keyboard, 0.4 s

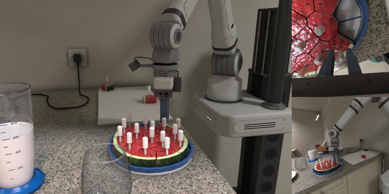R 50 258 690, 0 100 0, 17 0 99, 22. Camera 323, 0 28 96, 100 1 0

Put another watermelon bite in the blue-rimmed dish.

> r21 w1
